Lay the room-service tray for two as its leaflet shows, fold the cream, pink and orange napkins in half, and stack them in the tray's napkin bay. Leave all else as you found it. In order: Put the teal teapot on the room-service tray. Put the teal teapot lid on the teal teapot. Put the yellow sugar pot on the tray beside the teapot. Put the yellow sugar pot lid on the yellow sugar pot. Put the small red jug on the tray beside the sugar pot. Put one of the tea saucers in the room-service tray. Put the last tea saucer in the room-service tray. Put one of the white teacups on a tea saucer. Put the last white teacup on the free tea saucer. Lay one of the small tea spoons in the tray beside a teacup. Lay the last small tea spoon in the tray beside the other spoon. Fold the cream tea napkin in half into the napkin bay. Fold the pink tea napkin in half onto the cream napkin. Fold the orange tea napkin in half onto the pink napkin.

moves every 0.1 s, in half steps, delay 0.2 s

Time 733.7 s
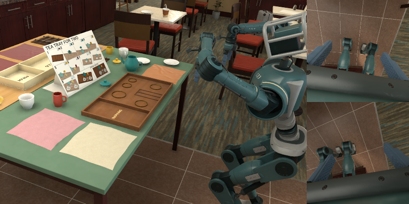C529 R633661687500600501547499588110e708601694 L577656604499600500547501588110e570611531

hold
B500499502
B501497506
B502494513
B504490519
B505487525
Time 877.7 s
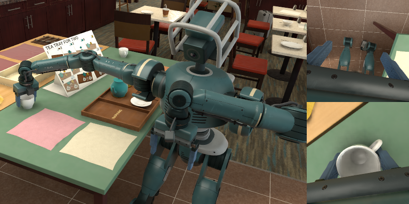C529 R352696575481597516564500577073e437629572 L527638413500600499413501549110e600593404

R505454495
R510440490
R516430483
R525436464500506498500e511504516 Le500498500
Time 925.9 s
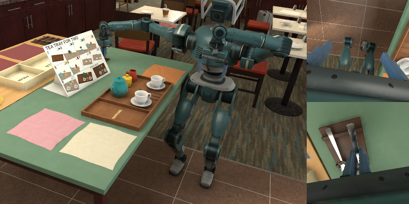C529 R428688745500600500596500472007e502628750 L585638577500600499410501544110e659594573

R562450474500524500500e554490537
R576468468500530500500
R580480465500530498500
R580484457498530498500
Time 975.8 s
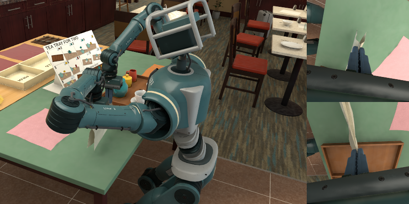C529 R463665542500600499401500511002e507573591 L457665490500600500401500512002e449601418

R477492544500472500500 L528492542500470500500
R479492543502472500500 L530494545500470500500
R480492541502472500500 L530494545500472500500
R480494539502472500500 L532494545500472500500
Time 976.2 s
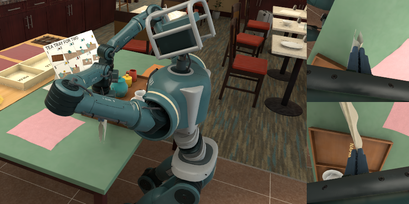C529 R458663551500600499401500490002e508577599 L463663500500600500401500490002e447594429

R480496539500472500500 L531496547500472500500
R482494537500472500500 L533498549498472498500e503468566
R484496538502472500500 L535500552501472496500
R488496538504472499500 L536500554503472496500
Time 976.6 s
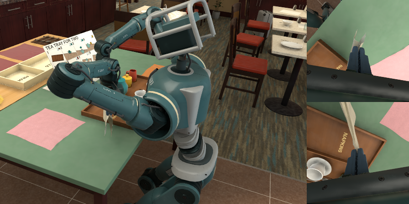C529 R454662560501600499405500469002e509581605 L469661510499600500405500469002e446588443

R490498539505474497500 L536502556503472496500
R491500537505474497500 L536504556503472496500
R493502535504474499500 L536504556503474496500
R493502533504474499500 L536504556503474495500
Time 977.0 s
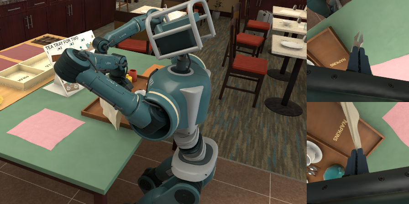C529 R452661567502600501412502452002e509583608 L476661521501600502412502452002e447584454

R495502534504474499500 L537506558503474495500
R494504531502474498500 L535506558503474496500
R496502530505474497500 L535504560503474496500
R496502528505476497500 L535504560503476495500
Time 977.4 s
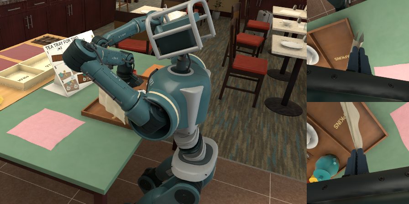C529 R451662575504600504426506433002e510587611 L484662536503600505425506434002e452581472

R496502528504476499500 L533506560503476495500e528494556
R496504528504474499500 L531506559503474495500
R499504526502474498500 L531504559503476496500
R499502526502476498500e507500507 L531502561503476496500
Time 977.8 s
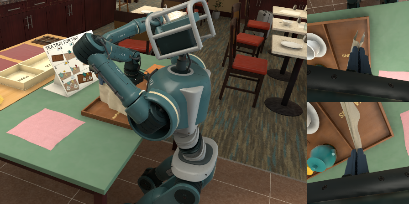C529 R450663581505600508440509421002e510589614 L490663549504600508440509421002e457580484

R499502524504476501500 L530502563503476496500
R500502522504476501500 L529504561503476495500
R500504518502478498500 L524504552503480495500
R499502516502482498500 L520502543503484496500
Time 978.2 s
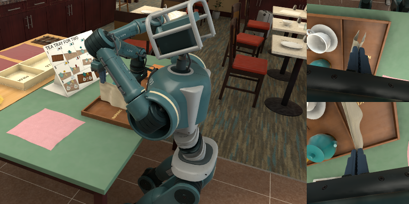C529 R451663586505599511456512411002e512589616 L496663562504599511456511411002e464580496

R498500510502488500500 L514502531503488496500
R497500505502494502500 L510502520501492496500
R495500503502496502500 L506502509
R496500501
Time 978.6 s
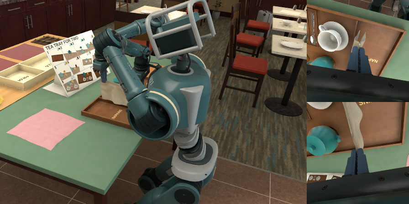C529 R452664590506599513467514407002e513590617 L499664571504599513467514407002e468582501

L504500499
hold
hold
hold
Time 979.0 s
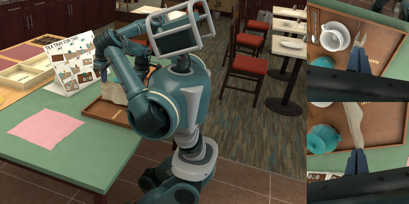C529 R452664590506599513468514406002e513590617 L499664572504599513468514406002e468582502

hold
hold
hold
hold
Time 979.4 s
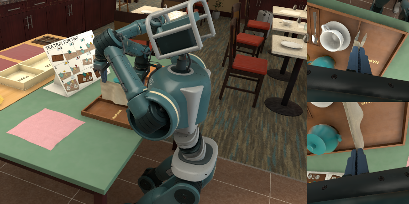C529 R452664590506599513468514406002e513590617 L499664572504599513468514406002e468582502

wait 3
R496502499 L504504501
R498506500 L504508501
R500514502 L504516503
R500520502 L504522503
R500526500 L504526503
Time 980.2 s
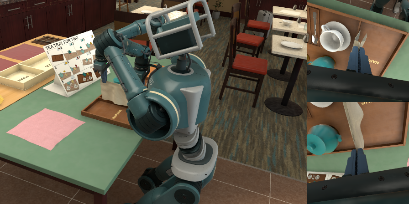C529 R452665590506599513468514406002e513591617 L499665572504599513468514406002e468582502

R498528500 L504530501
R495528493502500500500 L501530494502500498500
R493528484504500501500 L496528487504500499500
R490522480506502501500 L494524480507500497500
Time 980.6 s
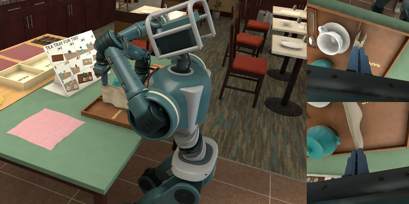C529 R452670591506599513468514406002e512593618 L500670573505599513468514406002e468584504

R489518475508502500500 L493520476507502495500
R487518473508500500500 L491518474507502495500
R487518473506500499500 L491518474507500497500
R487516473506500499500 L493518474507500497500
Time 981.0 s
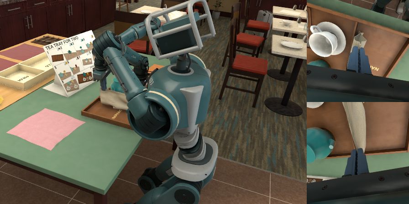C529 R451675587507598517468519407002e507594615 L499675569506598517468518407002e466584502

R487516471506500499500 L493518476507502495500
R487518473508500500500 L491518474509502496500
R487518473508500500500 L491520474507500497500
R489518473508500500500 L493520476507500497500
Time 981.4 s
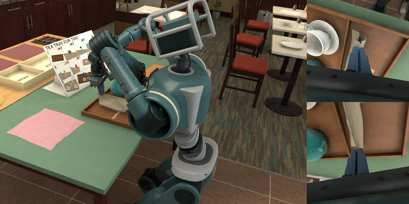C529 R449680581509597523469525408002e499595607 L496679563508597523469525408002e463582497

R489520475506500499500 L493520476507502495500
R489520475506502499500 L491520476509502496500
R489520473509500498500e473506460 L493520476509502498500
R489520473509500498500 L493520476507502497500
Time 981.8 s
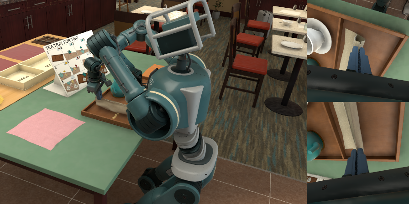C529 R447684576511595528469530410002e493598601 L495684558510595528469530410002e463580494

R491520476506500499500 L492522478507500497500
R490522480506500499500 L492524478507500497500e509492504
R492524480506500499500 L494524478507502497500e502500502
R492524478506500499500 L494524478507502495500e486510497
